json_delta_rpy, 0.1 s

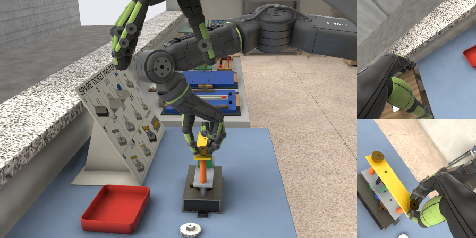R 502 -212 155, -1 1 -100, -93 -35 0, 17, tips 14 29 124, 24 61 126, 6 60 125, -10 42 56, -22 41 51. L 551 68 410, 0 0 -100, -100 0 0, 96, tips 15 12 123, 21 -106 124, 4 -106 125, -13 -107 122, -28 -104 102. Base. Camera 503 619 513, 6 -94 -33, -100 -5 -3

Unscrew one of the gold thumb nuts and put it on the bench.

{"right": {"grip": 0.02}}
